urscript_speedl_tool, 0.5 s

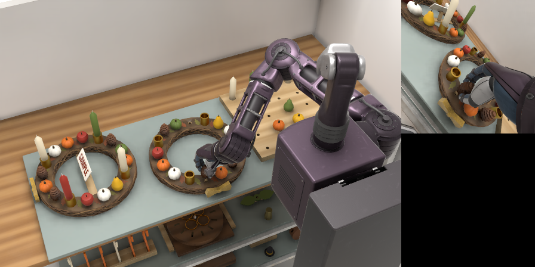R 3 1125 935, 0 100 0, -62 0 78, 23, tips 13 22 104, 20 58 105, 5 58 105, -9 36 47, -18 35 43. Base. Camera 2074, -1 72 69, 100 1 0

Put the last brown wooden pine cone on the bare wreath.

speedl(in_tool([-0.001, 0.000, 0.010, 0.00, 0.00, 0.00]), a=5)
rq_move(229)
set_thumb([-0.003, -0.014, 0.008])
set_index([0.001, 0.008, 0.004])
set_middle([0.001, 0.005, 0.002])
set_ring([0.001, 0.002, -0.001])
set_little([0.000, 0.000, 0.000])
set_base([0.000, 0.000, 0.000])
